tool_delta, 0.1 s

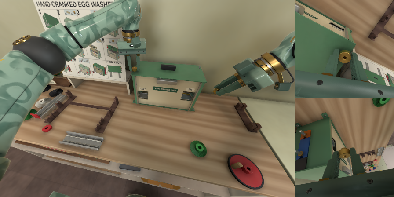R 279 248 296, -55 82 15, -27 -1 -96, 24. L -64 231 439, 0 100 0, -100 0 -9, 25. Base. Head 11 45. Camera 455, 0 71 71, 100 0 0

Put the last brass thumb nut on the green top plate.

R475455480508500509476 L499500501500500500490 B500500500
